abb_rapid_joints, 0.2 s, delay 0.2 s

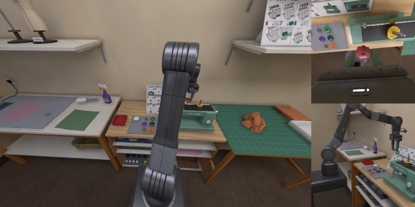R joints 14 35 70 0 76 -14, 571 -191 322, 0 0 -100, 1 -100 0, 47. Torso joints 482. Base. Camera -82 5 776, 79 5 -62, 7 -100 0
MoveAbsJ [13.5,34.7,69.7,-0.3,75.6,-14.0], vmax, fine, tool0;
g_MoveTo 47.4;
Set_torso [482.0];
Set_base [0.0,0.0,0.0];

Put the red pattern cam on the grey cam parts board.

MoveAbsJ [3.5,29.0,81.9,0.0,69.2,-4.1], vmax, fine, tool0;
g_MoveTo 37.4;
